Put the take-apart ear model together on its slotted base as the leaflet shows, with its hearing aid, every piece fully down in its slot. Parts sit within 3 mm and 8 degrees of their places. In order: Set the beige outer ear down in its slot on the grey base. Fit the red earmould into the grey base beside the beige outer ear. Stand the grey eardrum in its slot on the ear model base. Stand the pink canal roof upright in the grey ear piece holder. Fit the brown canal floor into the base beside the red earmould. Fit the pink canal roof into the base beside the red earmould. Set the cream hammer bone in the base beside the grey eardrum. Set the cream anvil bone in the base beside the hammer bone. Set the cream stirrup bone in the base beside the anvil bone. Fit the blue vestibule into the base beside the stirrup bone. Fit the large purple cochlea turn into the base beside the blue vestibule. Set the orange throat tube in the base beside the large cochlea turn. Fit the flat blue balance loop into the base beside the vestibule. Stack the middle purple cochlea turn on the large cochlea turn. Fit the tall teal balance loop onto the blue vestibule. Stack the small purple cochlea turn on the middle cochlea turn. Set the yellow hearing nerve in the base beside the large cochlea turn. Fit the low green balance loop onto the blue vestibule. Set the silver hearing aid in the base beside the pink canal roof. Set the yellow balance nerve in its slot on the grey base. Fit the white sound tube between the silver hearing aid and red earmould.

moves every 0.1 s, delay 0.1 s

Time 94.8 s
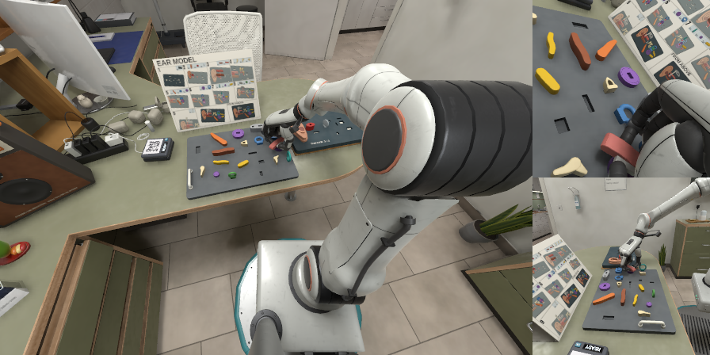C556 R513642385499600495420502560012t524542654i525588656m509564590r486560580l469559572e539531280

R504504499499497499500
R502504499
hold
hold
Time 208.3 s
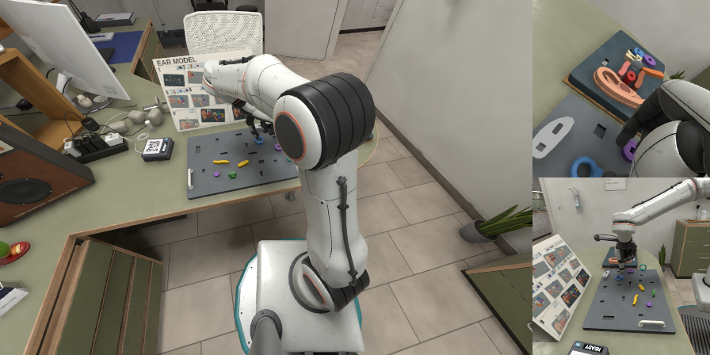C556 R495630391501600500597499522022t521536676i522598678m509562605r486557594l470555585e516535294

R493511498
R498504499
hold
hold
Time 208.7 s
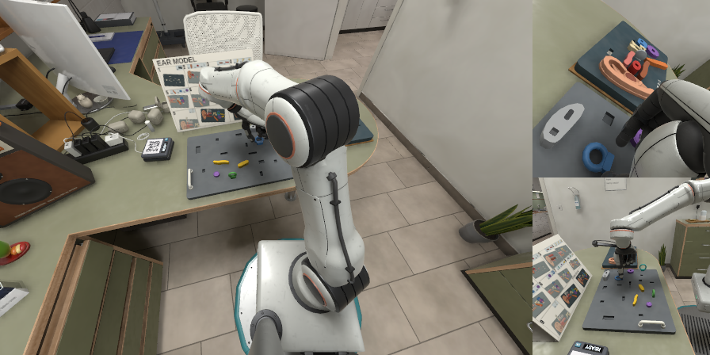C556 R494632391500600500598500522022t521536676i522598678m509562605r486557594l470555585e515536295

R502499500500500500500
hold
Rt500502501i500497500
R501500499t500502500i500496499m500500499r500500499l500500499
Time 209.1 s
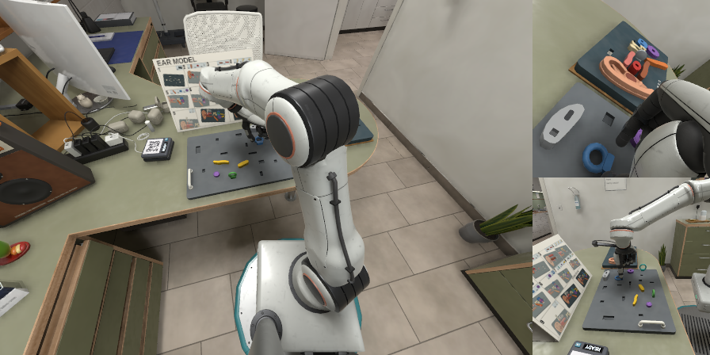C556 R494632391500600500598500522021t522537677i522596678m509562605r486557594l470555585e515536295

Rt500506499i500492498m500500496r500500496l500501497
Rt500501500i500499500m500500501r500500501l500501500
R500500499m500500502r500500502l500500501
R501505500i499503501
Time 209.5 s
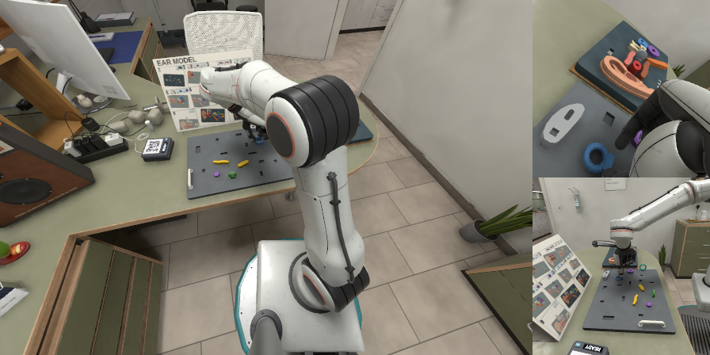C556 R494633391500600500598500522018t521539677i522594678m509561605r486557594l470556584e515536295

R501510500
R502511500
R501508499t500504500i500496500
R501504499t500506500i500495500
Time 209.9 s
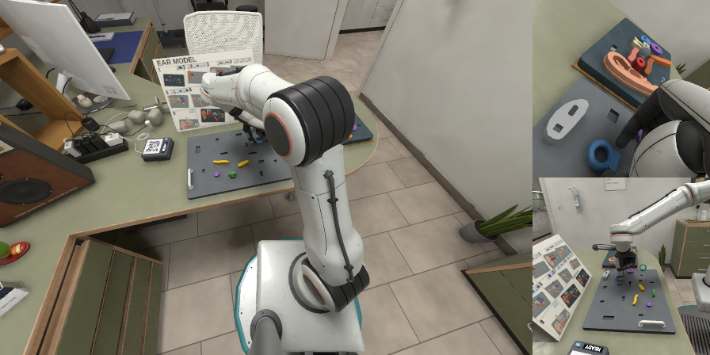C556 R494638391500600500598500522016t522540677i522593678m509562605r486557594l469556585e514537296

R501502499t500506500i500494500
R501500499t500505500i501494500
Rt500501500i500498500
Rt500504498i500495498m500500499r500500499l501500499
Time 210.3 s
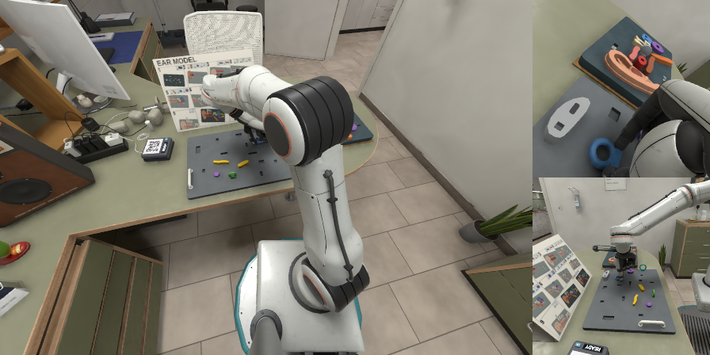C556 R494638392500600500598500522011t522543677i522590679m509562606r486557594l469556584e514537296

Rt501508497i501492497m500500496r500500496l501501496
Rt501511497i502490497m500499495
Ri501492498m500500495r500500496l501501496
Rm500500495r500500496l501501497
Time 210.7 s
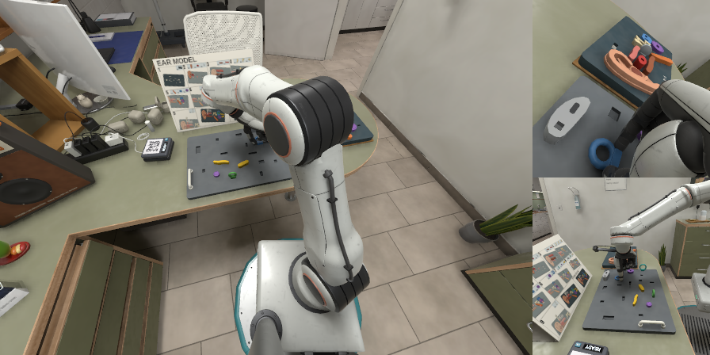C556 R494638391500600500598500522010t522544676i522589678m509561601r486557590l470557580e514537296

Rm500500495r500500496l501501497
R502499499t500509498i501491498m500500496r500501496l500501497
Rm500500496r500501496l500500497
Rm500500496r500501496l500501497
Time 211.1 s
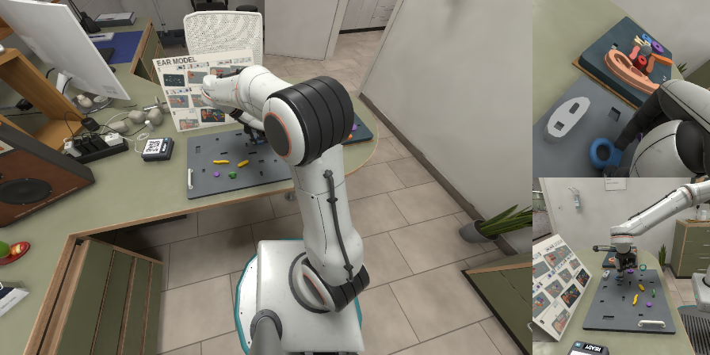C556 R495638391500600500598500522010t521544676i522589678m510562595r486558585l470558576e514537296

Rm500500496r499501496l500501497
Rm500501496r499501497l500501497
hold
R501497499m500502498r500502498l500501499
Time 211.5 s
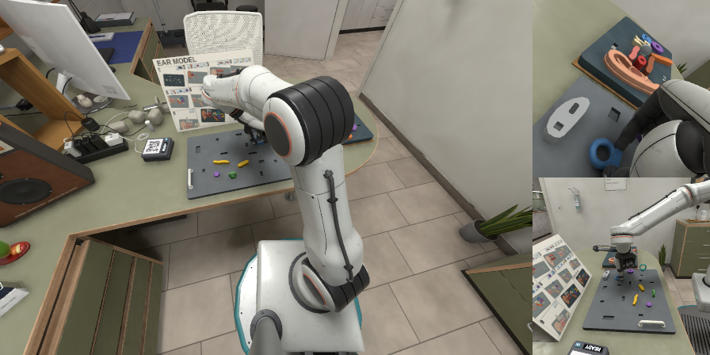C556 R495638391500600500598500522010t521544676i522589678m510563590r486558581l469559573e514537296

R501492499
R502484500
R503477500
R510474503
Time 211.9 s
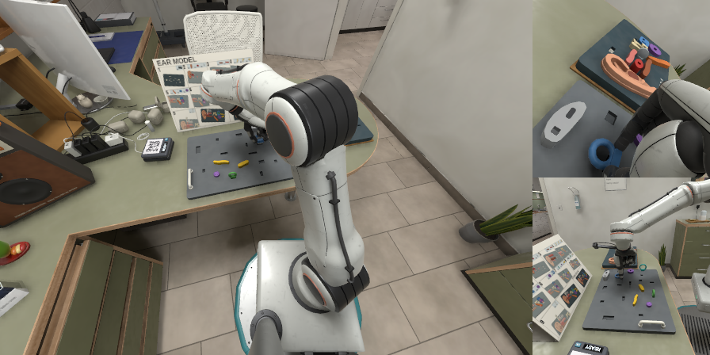C556 R495631392500600500598500522011t521544676i522589678m510564589r486560580l469560572e515536295

R519474507
R530477512
R541483515
R548489518
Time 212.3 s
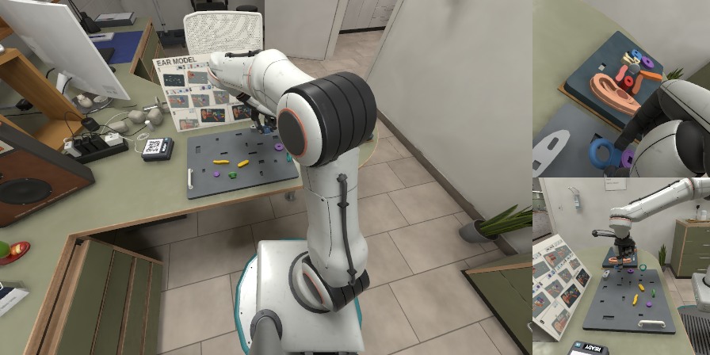C556 R507623396500600499598500522011t521544676i522589678m510564589r486560580l469560572e521534294

R550495520
R551499520
R551500520
R552499520
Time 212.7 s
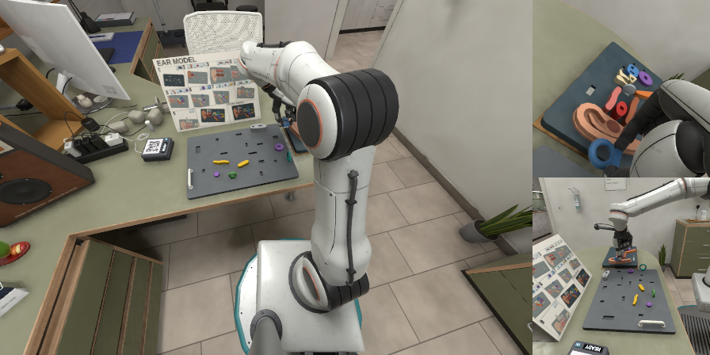C556 R531627409499600499597501522011t521544676i522589678m510564589r486560580l469560572e527539299

R551499520
R550499520
R551499520
R551499520
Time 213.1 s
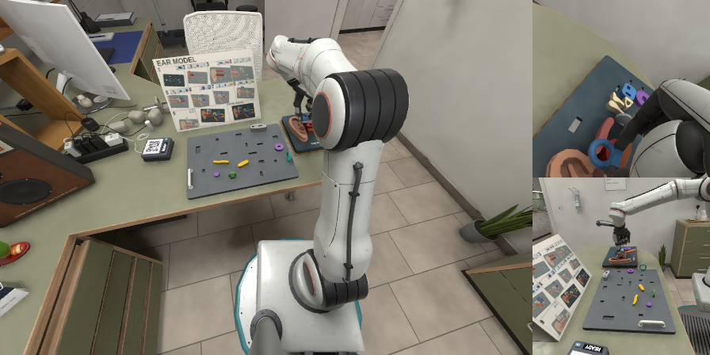C556 R553627418499600499597501522011t521544676i522589678m510564589r486560580l469560572e533541304

R551499520
R551499520502500498500
R550499520
R549500520
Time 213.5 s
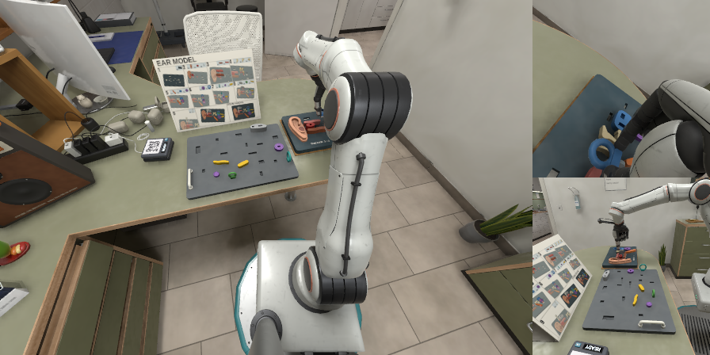C556 R572626426500600499597500523011t521544676i522589678m510564589r486560580l469560572e539545311

R548503520
R542508517
R533513513
R520514508
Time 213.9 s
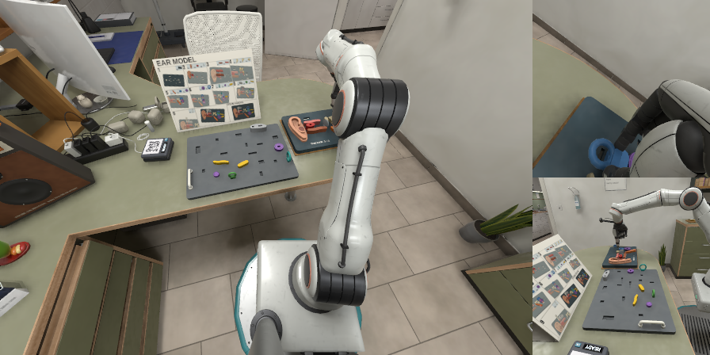C556 R591631433500600499597500523011t521544676i522589678m510564589r486560580l469560572e546551318

R510512504
R502507501
hold
hold
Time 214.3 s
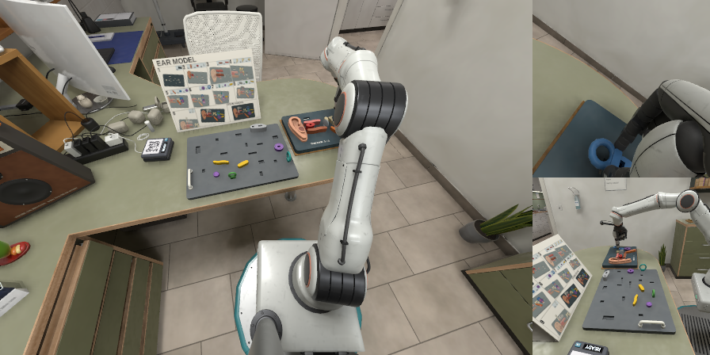C556 R593634434501600500597499522011t521544676i522589678m510564589r486560580l469560572e547553320

hold
hold
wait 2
R499499500
hold
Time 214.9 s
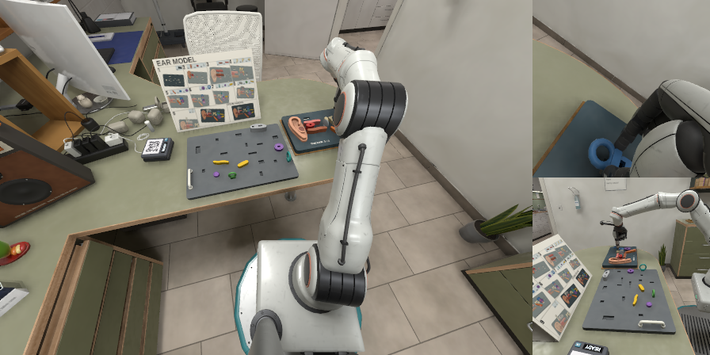C556 R593634434501600501597499522011t521544676i522589678m510564589r486560580l469560572e546553320

hold
Rt502509498r499501499
R500500498
R499503498
R499504498501500500500
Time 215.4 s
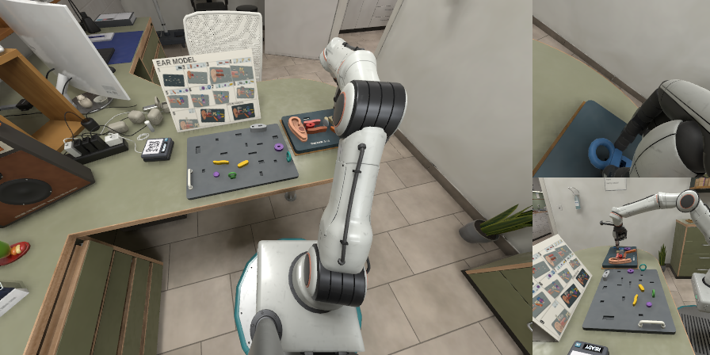C556 R593634434501600501597499522011t522544676i522589678m510564589r485561579l469560572e546553320

R499504499
R500503499
R500504499
R500504499
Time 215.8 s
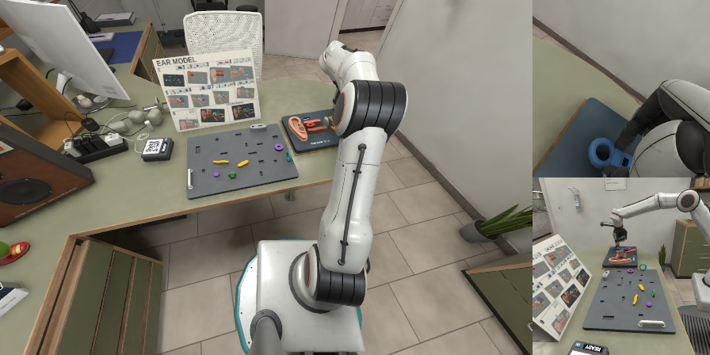C556 R592637434501600501597499522011t522544676i522589678m510564589r485561579l469560572e546552320

R500504499
R500504499
R500504499
R500504499
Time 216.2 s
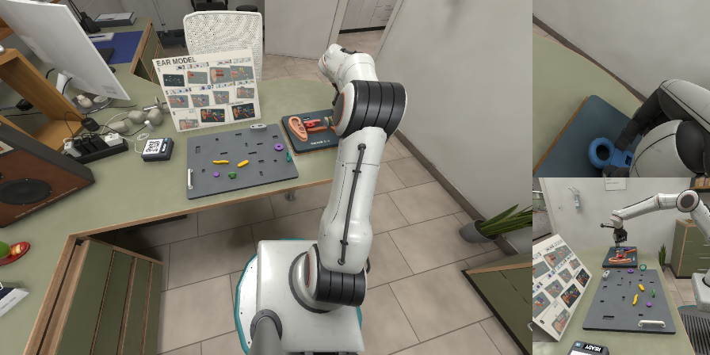C556 R592638434501600501597499522011t522544676i522589678m510564589r485561579l469560572e546553320

R501504499
R501503499
hold
R500502499500500500500
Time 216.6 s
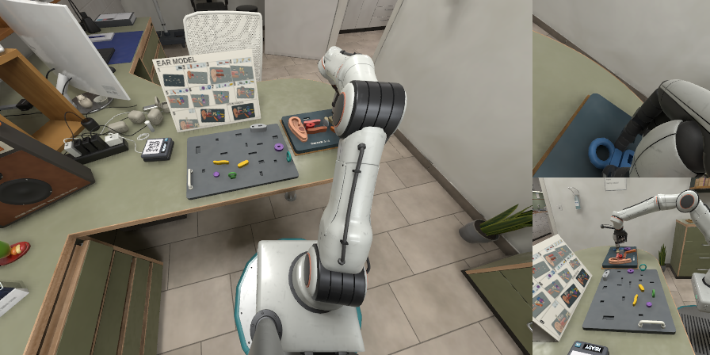C556 R592640434501600502597499523011t522544676i522589678m510564589r485561579l469560572e546553320

hold
Rt500509498
R500501499t500504499i501496499
R500500499t500499500i500501500
hold
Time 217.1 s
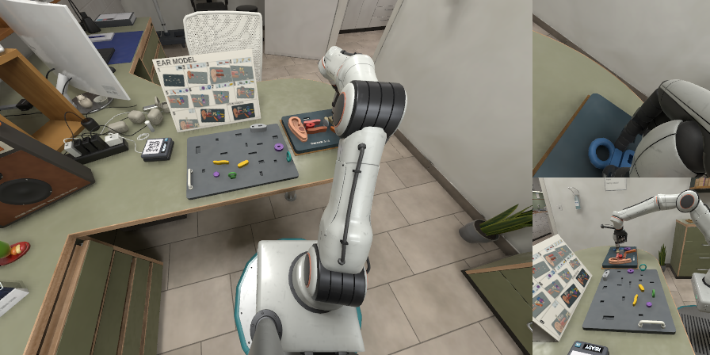C556 R592640434501600502597499523012t522543676i522590678m510564589r485561579l469560572e546553320

R500499499t500498500i499502500
Rt500498500
Rt500496500i500503500
hold
Rt500497500
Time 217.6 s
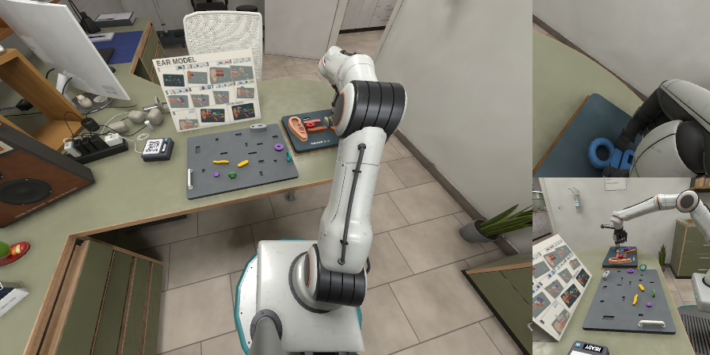C556 R592640434501600501597499523017t522540676i522593678m510564589r485561579l469560572e546553320

R500496499r501500500l499500500
R500491499t501497500
R500484499t500493500i500506500m500501504r501497504l499500503
R500479499t500493500i500508500m499498509r500497509l501497507
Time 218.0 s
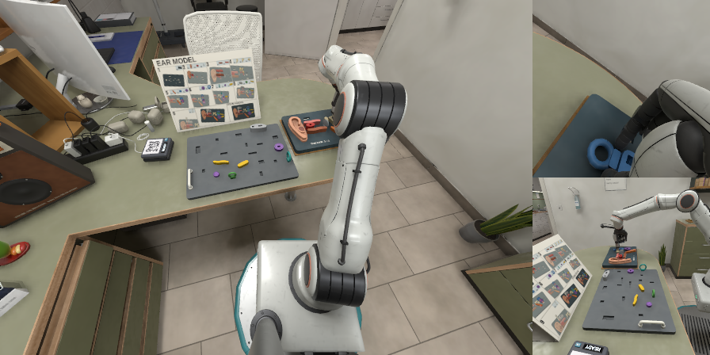C556 R592637434501600501597499523020t522538676i522594678m510564589r486560580l468560572e546552319

R496477497t499495500m499499506r500497509l502496509
R491478494m499498510r499499504l502498505
R482484488r500500503l501500502
R472492481m500498506r500500503l501500502
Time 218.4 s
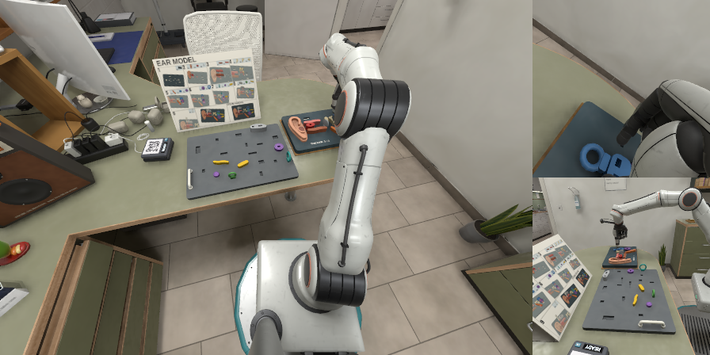C556 R588628431501600502597499523029t522532676i522602678m509562602r486557589l469557581e544549315

R462497475m500500503l501499504
R455498472r500500503
R453499471m500501502r500500503
R453500470
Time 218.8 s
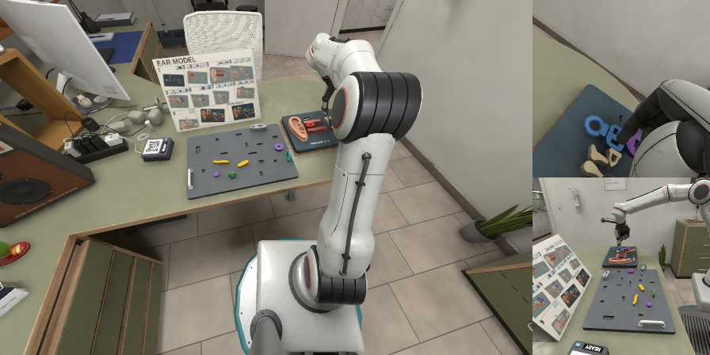C556 R570627420502600503597498523029t521531676i522602678m509561605r486557593l470556585e538541305

R453500470498500501500
R453500470
R453500470
R453500470
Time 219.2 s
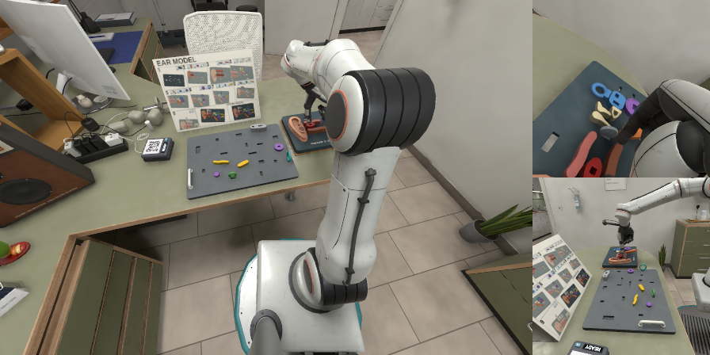C556 R549627408502600502597498523029t521531676i522602678m509562605r486557594l470556585e533536295

R452500470
R452500470
R453502470
R455505472498501502500
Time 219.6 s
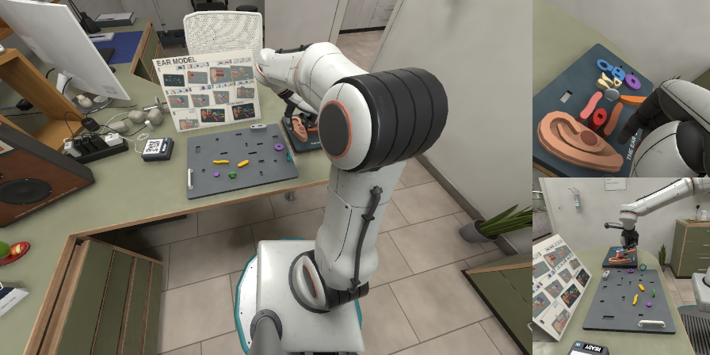C556 R529627395502600502597498523029t521531676i522602678m509562605r486557594l470556585e529534288

R463511476
R471516482
R482516488
R491513494
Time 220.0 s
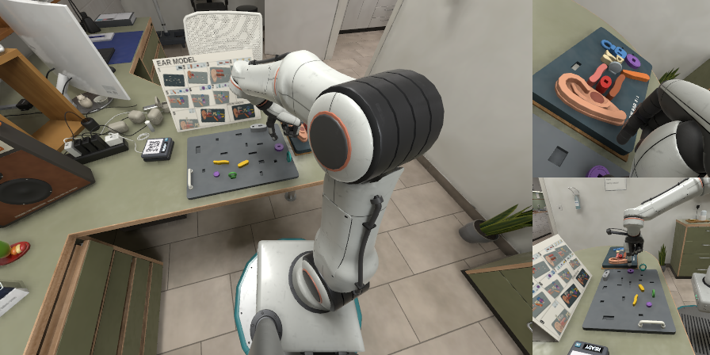C556 R515633388501600501598499522029t521531676i522602678m509562605r486557594l470556585e526534287

R498507498
hold
hold
hold
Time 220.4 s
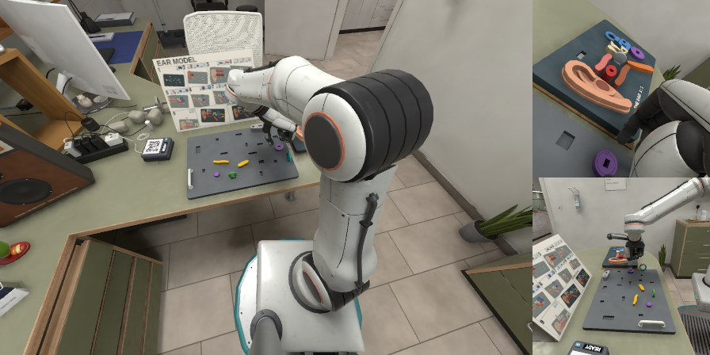C556 R515635387500600500598500522029t521531676i522602678m509562605r486557594l470556585e526534287

hold
hold
hold
R502499500
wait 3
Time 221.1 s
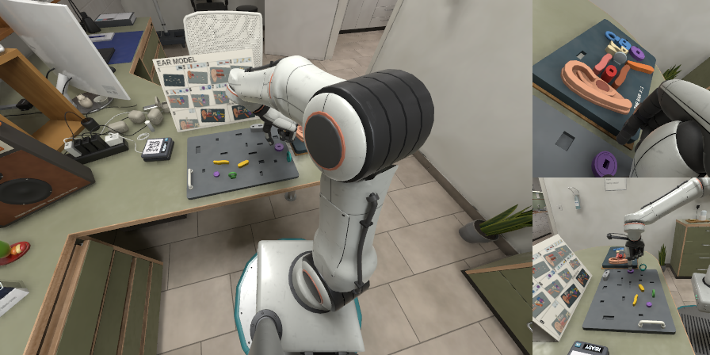C556 R515635387500600500598500522029t521531676i522602678m509562605r486557594l470556585e526534287

R501502499
R501505499
R500510499
R500513499500499499500
R500513499
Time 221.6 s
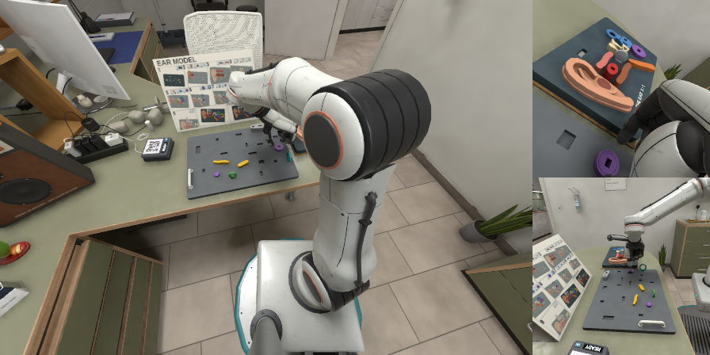C556 R515640387501600500597499522029t521531676i522602678m509562605r486557594l470556585e525535289

R500510499500500500500t500502500i500496499
R501506499t500504500i500494499
R501502500t500504500i500495500
Rt500504500
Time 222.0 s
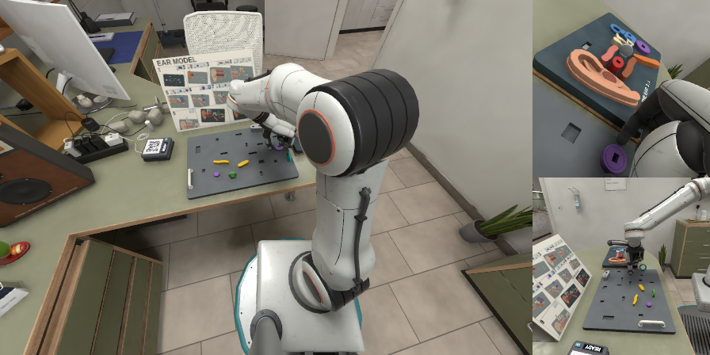C556 R515643387501600500597499522025t522534676i522598678m509562605r486557594l470556585e524535290

Rt500503500i500497500
Rt500503500i500495500
R501500499t499504500i499495500
Rt500501500i500499500
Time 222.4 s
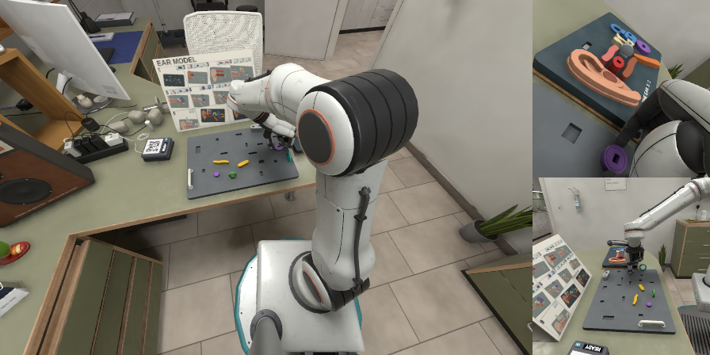C556 R515643387501600500597499522020t521537677i521595679m509562605r486557594l470556585e524535290

Rt500505499i500496499m500500498r500501498l500500498
R501499499t501509498i501492498m500499495r500500496l501500496
R501495499i501491498r500500496
R501489499t501510498i501489498m500500495r499500496l501501496
R502482500m500500495r499500496l501501496
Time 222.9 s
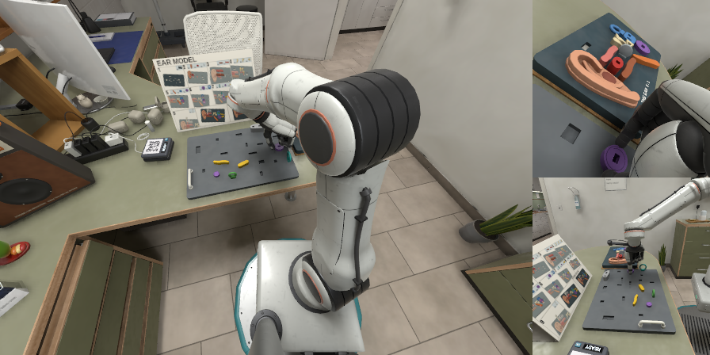C556 R515641387501600500598499522018t522538676i522594678m509561600r486557590l470556580e525535289

R504477501r500500496
R513476504t500511498m500500496r500501496l500501497
R523478507m500500496r500501496l500501497
R534484510
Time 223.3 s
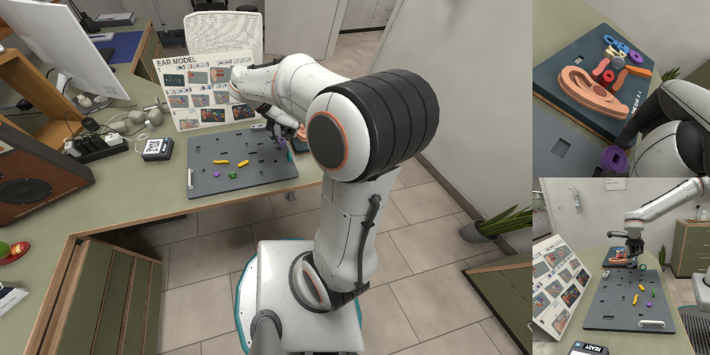C556 R521626386501600500598499522018t521538677i522594678m509561595r486558584l470558576e528529283

R543489514i501490497m500500496r500501496l500501497
R548495515
R549498516t501510498m500501497r499502498l500501498
R549499516
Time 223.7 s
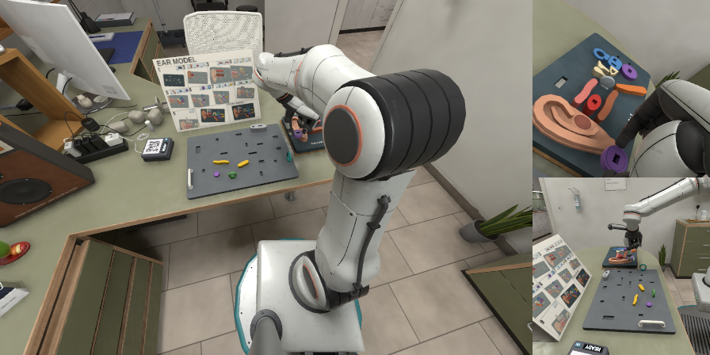C556 R542629396500600499597500522019t521538677i521594678m509562590r486559581l469559573e532533287

R550499516m500502499r499502499l500501499
R550499516
R550499516
R549500516501499500500
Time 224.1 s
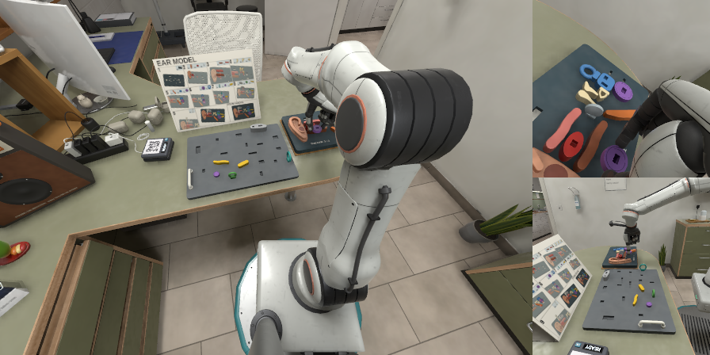C556 R561628403500600499597501522020t521538677i521594678m509563589r485560580l469560572e537535291

R549499516
R550499516
R550499516
R548499516
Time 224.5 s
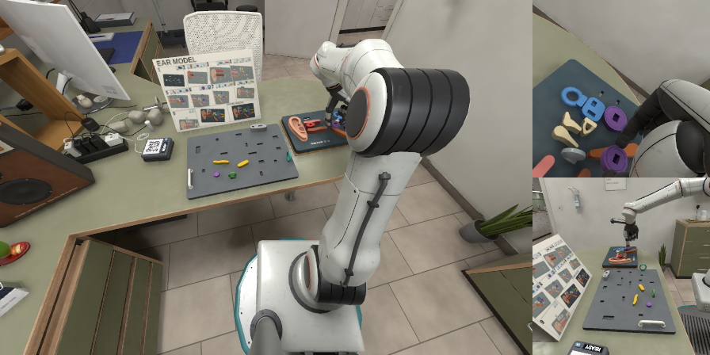C556 R585628410499600499597502523020t521538677i521594678m509563589r485560580l469560572e542537297

R545500515
R537504512
R528507509
R516508505
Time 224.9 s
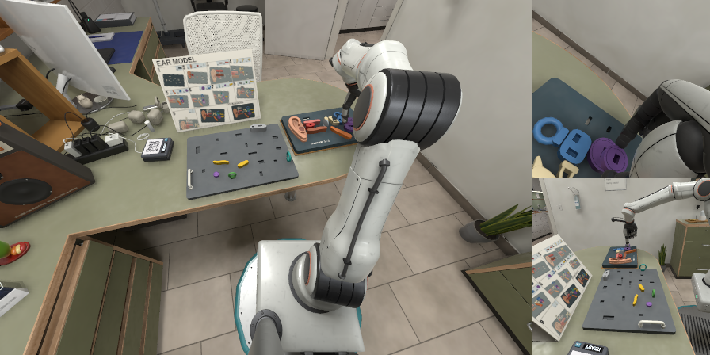C556 R600631415499600499597501523020t521538677i521594678m509564589r485560580l469560572e547541304

R506508502
R501505500
hold
hold
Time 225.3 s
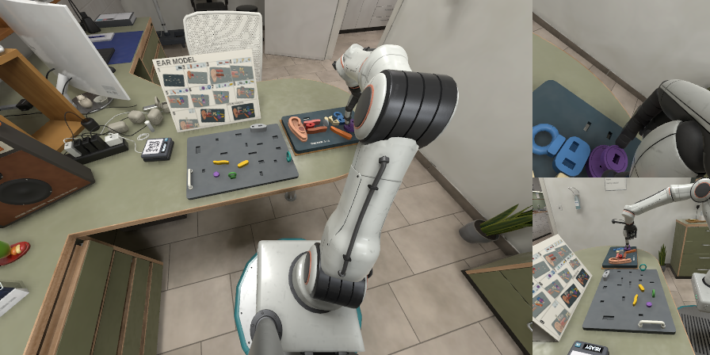C556 R601633416499600500597501523020t521538677i521594678m509564589r485560580l469560572e548542305

hold
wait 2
R499499499
hold
hold
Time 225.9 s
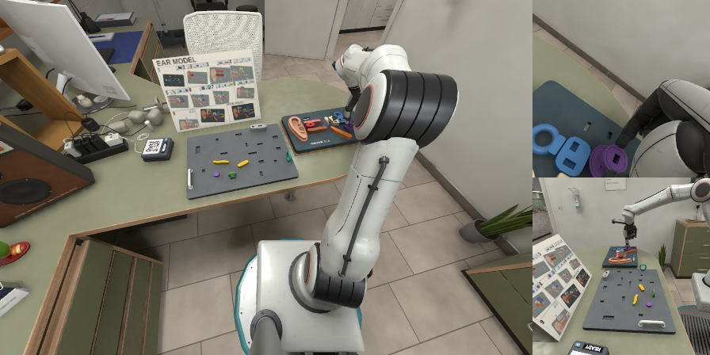C556 R601633416500600500597500523020t521538677i521594678m509564589r485560580l469560572e548542305

hold
R500500500
R500502501
R499503501
R499504500501500500500
R500504500
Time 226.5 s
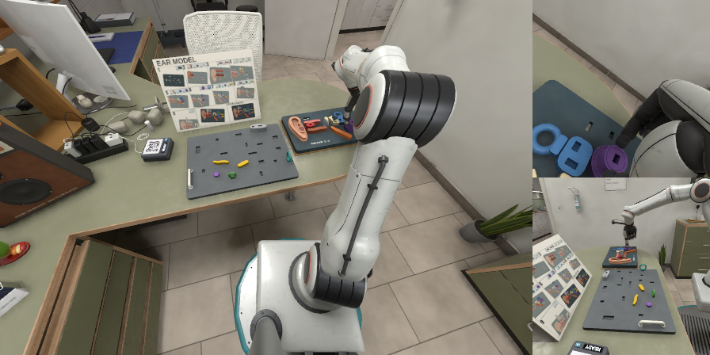C556 R600634416500600500597500523020t521538677i521594678m509564589r485560580l469560572e548542305

R500504499
R500504499
R500504499
hold
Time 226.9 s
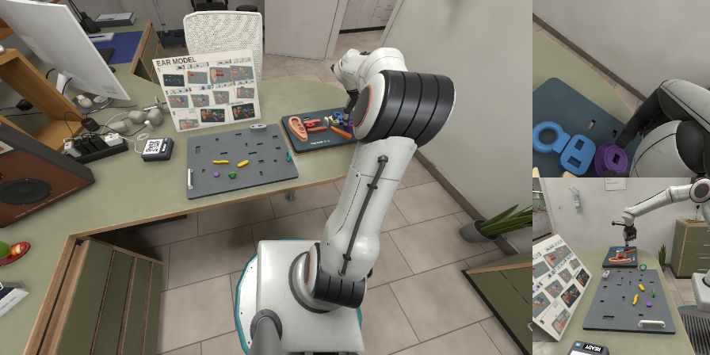C556 R601636416500600500597500523020t521538677i521594678m509564589r485560580l469560572e548542306

R500501499
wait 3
Rm500501499r500501499
R500500499t500505499i500496499
R500499499t500499500i500501500m500499500r500499500
Rm500499501r500499500
R500499499t500498500i500501500
Rt500498500i500502500
Rt500497500i500503500
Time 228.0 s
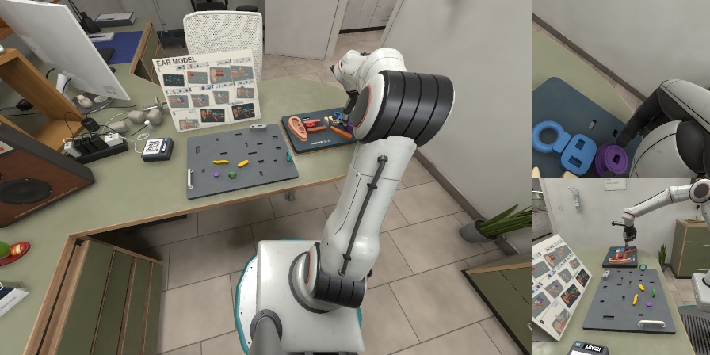C556 R601636416500600500597500523024t521535677i521597678m509563590r486560580l469560572e548542306

Rt500497500i500503500
Rm500499507r500497504l501498505
R500495499m500499508r500498509l500498504
R500491499t500502500i500499500m499499514r500498513l501496512
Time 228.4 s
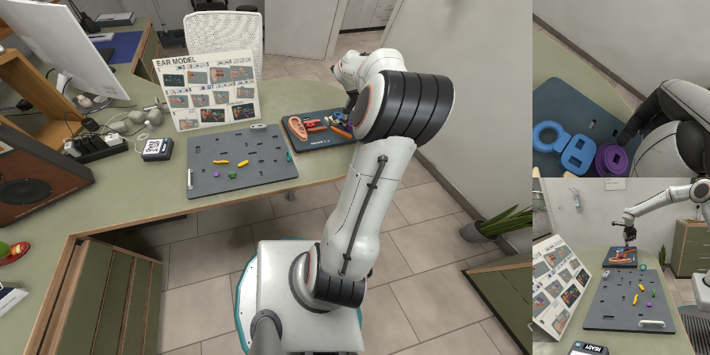C556 R601636416500600500597500523027t521533677i521599678m509562595r486557584l469558576e548542306

R500485499t500508500i500493500
R500481499t501512500i501488500
R497479497t500512500i501487500
R491483494t500502499i500497499l501501500
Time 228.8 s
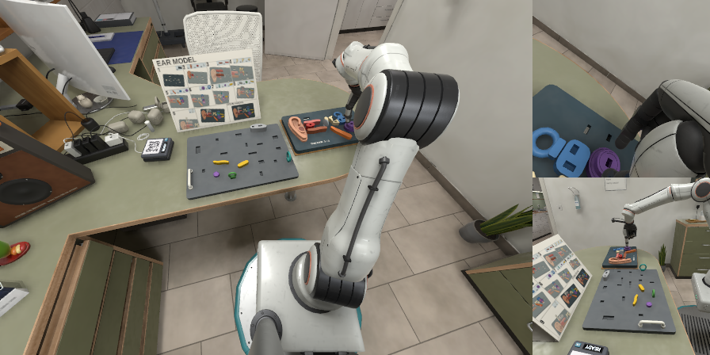C556 R600629416500600501597500523010t522544677i522589678m509562605r486557594l469555585e548541304

R481489488t500499500i500499500m500500501
R471494482t500503500i500498500
R462498476500501499500t500502500i500497500m500500499
R456499472t499500500i500499500m501500500
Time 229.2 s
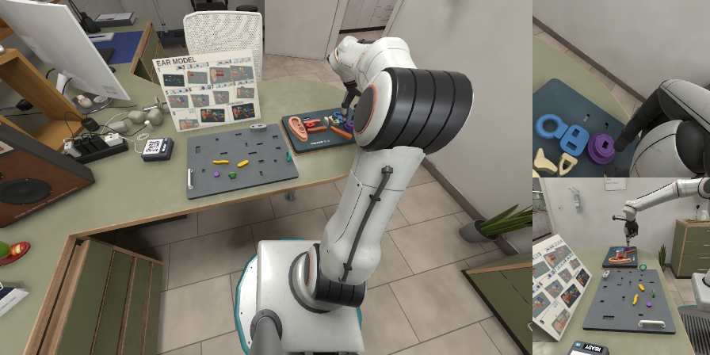C556 R586626408501600501597499522006t522546676i522586678m509562605r486557594l470556585e543537296

R453500470499502499500t499500500i500499500m501500500
R453500470t500504499i500496499m500500499r500500499l500500499
R453500471499501500500t501503500i500499500m499500500r500500501l500499500
R454500471499501500500i500498500r500501500
